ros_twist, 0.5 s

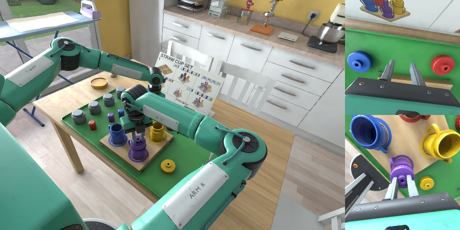R 472 29 133, -1 -4 -100, 91 -42 1, 23. L 723 159 55, 0 -1 -100, -1 -100 1, 40. Base. Camera 131 -329 721, 63 39 -67, 60 -80 10

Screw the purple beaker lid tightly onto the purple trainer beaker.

right_twist: {linear: {x: -0.001, y: -0.001, z: -0.004}, angular: {x: 0.04, y: -0.04, z: -1.44}}
right_gripper: {position: 0.000}
left_twist: {linear: {x: 0.000, y: -0.001, z: 0.000}, angular: {x: 0.00, y: 0.00, z: 0.00}}
left_gripper: {position: 0.040}
cmd_vel: {linear: {x: 0.000, y: 0.000}, angular: {z: 0.000}}
